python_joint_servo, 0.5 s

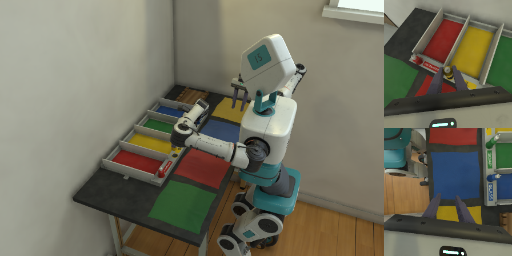R joints 65 105 -48 132 118 -89 -48, 272 -343 970, 5 26 -97, 98 -18 0, 46. L joints 102 12 -98 102 -108 100 -58, 496 68 936, 46 30 -84, 55 -83 0, 29. Torso joints 304. Base. Camera -115 1294 2058, 31 -74 -60, -92 -39 1
right.servo_j([1.142, 1.830, -0.844, 2.309, 2.057, -1.547, -0.834])
right.gripper.move(0.046)
left.servo_j([1.780, 0.213, -1.717, 1.787, -1.883, 1.743, -1.021])
left.gripper.move(0.029)
torso.move(0.304)
base.move(0.000, 0.000, 0.000)

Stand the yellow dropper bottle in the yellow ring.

right.servo_j([1.142, 1.832, -0.844, 2.310, 2.058, -1.546, -0.835])
left.servo_j([1.720, 0.196, -1.768, 1.790, -1.941, 1.701, -0.975])
left.gripper.move(0.025)
